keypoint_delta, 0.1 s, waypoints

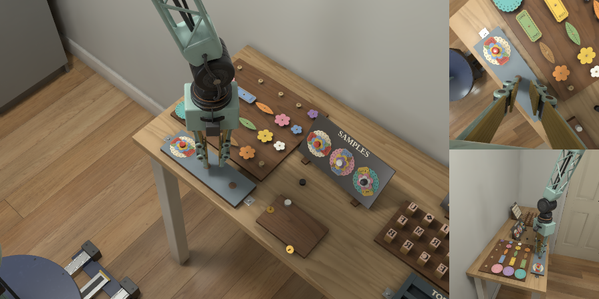R -41 1120 779, -1 100 1, 100 1 5, 27. Base. Camera 1185, -1 81 58, 100 1 0

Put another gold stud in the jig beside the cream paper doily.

R563501448502500498502499499 B500500500
